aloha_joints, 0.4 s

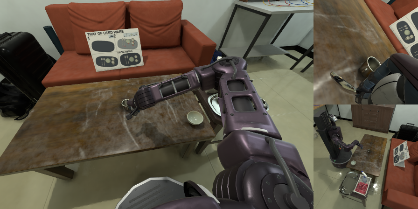R joints 92 43 -109 121 45 -60 76, 482 -75 109, 0 0 -100, 95 30 0, 0, tips 13 36 104, 19 41 105, 3 38 106, -11 39 102, -23 40 92. Torso joints 302. Base. Head -24 49. Camera 122 -33 571, 60 -27 -75, -41 -91 0
[1.607, 0.757, -1.906, 2.105, 0.779, -1.042, 1.326, 0.00, 0.013, 0.036, 0.104, 0.019, 0.041, 0.105, 0.003, 0.038, 0.106, -0.011, 0.039, 0.102, -0.023, 0.040, 0.092, 0.302, 0.000, 0.000, 0.000, -0.420, 0.850]

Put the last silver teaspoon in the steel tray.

[1.591, 1.029, -1.882, 2.119, 0.768, -1.113, 1.383, 0.00, 0.014, 0.044, 0.101, 0.017, 0.035, 0.103, 0.003, 0.036, 0.104, -0.011, 0.038, 0.102, -0.023, 0.040, 0.092, 0.302, 0.000, 0.000, 0.000, -0.420, 0.851]
